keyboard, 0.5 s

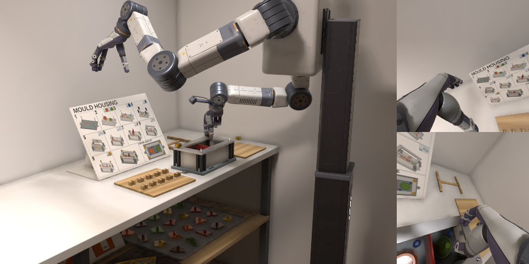R 48 554 2131, 0 100 1, -17 -1 99, 43, tips 15 18 124, 24 76 125, 7 76 126, -10 40 66, -22 40 59. L -307 238 1854, 0 100 0, 91 0 -40, 96, tips 15 12 123, 21 -106 124, 4 -106 125, -13 -107 122, -28 -104 102. Base. Camera 666, 0 25 97, 100 0 0

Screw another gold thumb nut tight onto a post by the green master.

R> a3 r12 w21 q28 x9 thumb 0 5 0 index 0 -4 0 middle -1 -10 -1 little 1 -1 0
